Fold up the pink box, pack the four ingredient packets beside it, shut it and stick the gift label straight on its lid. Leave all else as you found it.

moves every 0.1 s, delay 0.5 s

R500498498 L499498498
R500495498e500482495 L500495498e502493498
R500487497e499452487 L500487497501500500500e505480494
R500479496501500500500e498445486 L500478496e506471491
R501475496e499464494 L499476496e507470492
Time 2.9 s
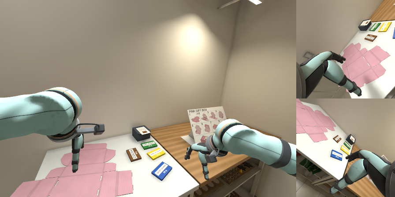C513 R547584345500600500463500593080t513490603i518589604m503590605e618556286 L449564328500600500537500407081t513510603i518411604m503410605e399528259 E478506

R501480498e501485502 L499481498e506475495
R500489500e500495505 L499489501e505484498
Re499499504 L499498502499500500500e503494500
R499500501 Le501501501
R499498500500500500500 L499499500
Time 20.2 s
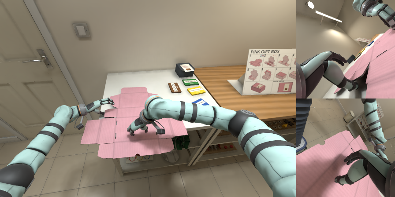C543 R490628334510598518401513488060t512504605i518578605m504576605e577581307 L444627366560571538440571463064t513500604i518423605m503423605e404600271 E492538

Rt500501500 L516484504495502512500
L520484506494503514500t501498501
Rt502502500 L521487505495503515500t501497501
L522490503496504515500
Rt503502500 L523493502497504515500t501497500
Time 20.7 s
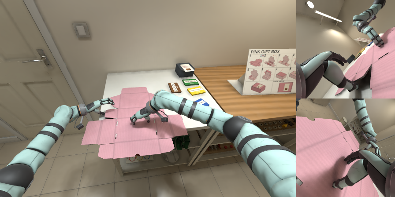C543 R490634347496598517401499486065t512500604i518577605m504577605e575587305 L445626366559572536439569462065t512501604i518423605m503422605e403599272 E492538

Ri501501501 L526498502498504515500t500497500
Rt503503501 L529503503498505515500
L529509503497504514500
Ri502501500 L527514503496503511500
Rt503503500 L523519503497502508500
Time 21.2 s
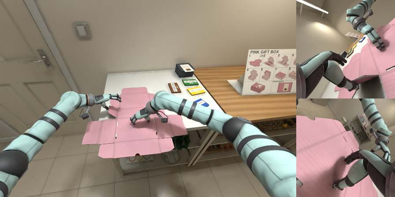C543 R490634348496598517401499486065t511500604i517577605m504577605e575587305 L455621368538588527420546461065t513500605i518423605m503422605e402589280 E492538

Ri501502500m500499500 L517522502499501505500t501498500
Rt501509501i500497501m500497500 L509514501
Rt501515501i500492501m500495500
Rt501511501i500493501m500497500
Rt501509500i501495500m500499500 Lt502497501
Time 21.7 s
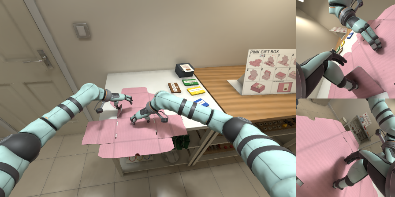C543 R490634348496598517401499486064t512501605i517577606m504577605e574587305 L469626370517597519409523466063t512498604i518423605m503422605e414583289 E492538

Rt502504500i501497500m500502500 L498498500
Rt502502500i501498500 L491483499501500495500
Rt502501500m500502500 L482467497503500490500t502497500i500501500m500501500
Rt502500500i500498500 L472468490505498488500t501498500e463502482
Rt501499500i500499500m500501500 L466475482506495488500t500499500i500502500m500502500
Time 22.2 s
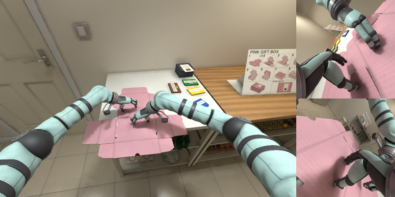C542 R490634348496598518401499486058t511504605i517577606m504574605e574587306 L472631370514597519408520466064t512499604i518423605m503422605e417584290 E492538

Rm500501500 L465477473507494491500t499498500i500504500
L468477464508494494500t499490500i500509501m500504500
Rt502499500 L482481456509493495500t499499500i500502500m500501500
Ri501500500m500501500 L497488450509493495500t500487499i500509500m500506500
L511496448508493495500t500502500i500499500m500502500
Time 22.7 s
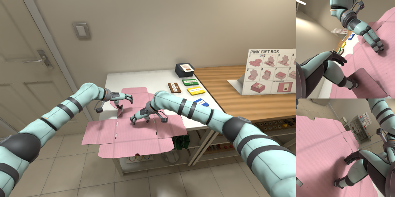C543 R490634348496598517401499486060t511504604i517577605m504576605e574587305 L464620367526593525412533465060t514496605i518423605m503423605e401585282 E492538

L523501448508494495500t500495500i500504500m500503500
L528503448508495495500t500504500i500498500m500502500e505539457
L528503449508494495500t500501500i500501500m500503500
L526503450508493496500t500498500i500502500m500501500
L524505451507494496500t500491499i500506500m500502500
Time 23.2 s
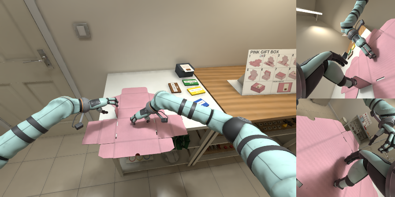C542 R490634348496598517401499486061t511503604i517576605m504577605e575587306 L454611346530585543422548460046t513488605i518431605m503427605e380588258 E492538

L519515454506495497500t500498500i500501500
R502506499 L514526458504497498500t500502500m500502500
L509537467
Ri501500500 L504544478500500500500
L501542496
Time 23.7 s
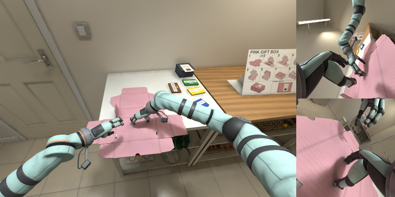C542 R490634348496598517401499486061t511503604i517576605m504577605e575587306 L468613318531575559431560459044t513488605i518433606m503430605e391613230 E492538

L499533512
L498510516
L498488514
L499474512
L499468512499500501500t499499500i500501500
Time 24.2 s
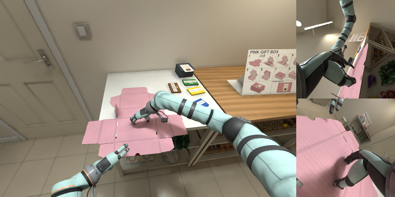C542 R490634348497598518401499486061t511504604i517577605m504577605e574587306 L473631301530571564435564460043t513488605i518433606m504432605e398617210 E492538

L499468517494499502500t498490499i500505499m500503499
L499471523489499502500t499478497i500511498m500506499e502500537
L499478528485499503500t500467492i500518496m500510498
L499485531482499504500t500466490i499518496m500510498
L498492532481498504500t496504501i500493502m500499501
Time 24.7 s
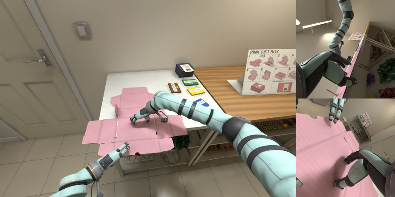C542 R490634348497598518401499486061t511504604i517577605m504577605e575587306 L472630309530571563435564459047t515492605i518433606m504432605e396617218 E492538

L497498532482499504500t495514503i500488503m500496502
L497505531484499504500t492520504i501486503
L496511528486499504500t493513501i501495500m500499500
L497514523489500503500t493508500i501500500
L498514518493500502500t493504500
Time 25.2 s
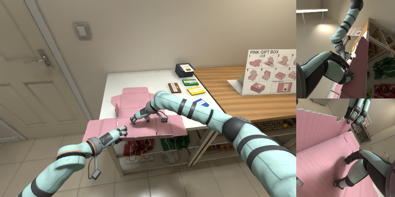C542 R490634348497598518401499486061t511503604i516577605m504577605e575587306 L471620322525587543433548443011t518470601i517449603m504442603e396614243 E492538

L498509510t492501499i500501500
L498505502501500500500m500499500
L500496489506501499500t490497499
L502486476512501498500i500498499m500498500
L503484468516501496500t493498500i500498500e497518461
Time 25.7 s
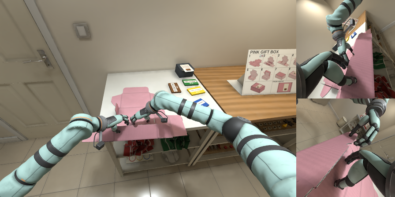C542 R490634348497598518401499486061t510504604i516578605m504577605e574587306 L469625335519596519431527433039t515489605i518437605m504438605e397606260 E492538

L503488467516500496500t497497500
L498492472508497499500t499497500
L491494479499494502500t503498500i500501500
L485495487492491503500t504498500
L482494493488490504500t504498500
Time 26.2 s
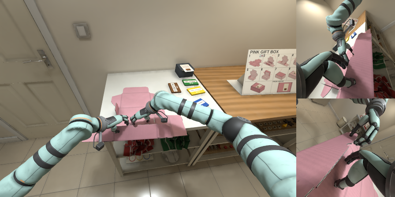C543 R490634348497598517401499486061t511503604i517578605m504577605e575587305 L470621329520594529432535436040t509489604i518437605m504437605e396610250 E492538

L482494494486489504500t503499500
L482493494486489504500t502499500
L481493495486489505500i500501500m500501500
L481494495486489505500m500499500
L481494495486489505500t501495500i500503500m500501500
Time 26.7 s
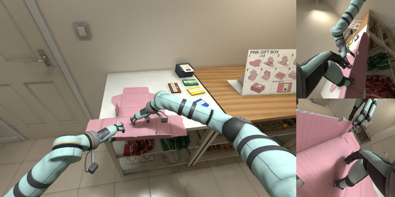C542 R490634348497598518401499486061t510503604i517578605m504577605e574587306 L465618318516593533438536430037t510486604i518436605m503436605e394612242 E492538

L483494495487490504500t500499500i500501500e491484515
L489496497492494503500e495491509
Li500499500
hold
hold
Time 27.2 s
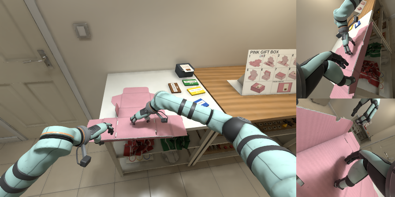C542 R490634348497598518401499486061t510503604i517578605m504577605e575587306 L454615314504599510453511412036t513485604i518437605m503436605e388604249 E492538

hold
L496510502500502500500t500498500i500502500m500502500
L492521504500503500500t500495499i500504499m500501500
L494523506500502500500t501482496i499512498m500505499
L498520507t500496500i500504500m500504500
L500513505t500498501i500503501m500504501
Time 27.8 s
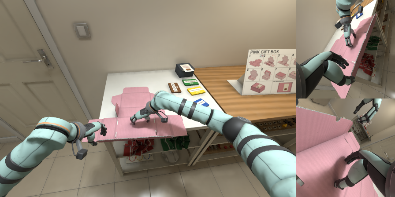C543 R490634348497598518401499486062t510503604i517578605m504577605e575587306 L450614313500600500460500408034t513484604i518437605m504437605e387602251 E492538

Lm500504501
L501500500t500494499i500505499m500502500
Lt500501500i500501500m500502500
Lt501491498i500507499m500504499
L500498501t500501501i500500501m500502500
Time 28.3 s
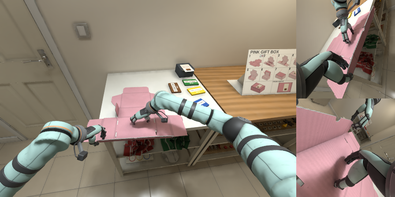C543 R490634348496598518401499486062t510503604i517578605m504577605e575587306 L447624316500600500457500410018t513474603i518445605m504441605e389606246 E492538

Lt501493498i500505499m500503499
Lt499503501i500498500m500501500
Lt500502501i500499500m500502500
Lt500498500i500503499m500501500
Lt501489497i499508498m500503499
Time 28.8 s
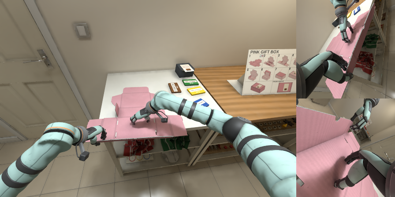C543 R490634348497598518401499486062t510503604i517578605m504577605e575587306 L447625316500600500457500410013t513472604i518448605m504446605e389606246 E492538

Lt500501500i500499500m500500501
Lt499503501m500502501
L501499500t500496499i500503499m500501500
Lt502479492i499514495m500506497
Lt505466481i499523489m500511494
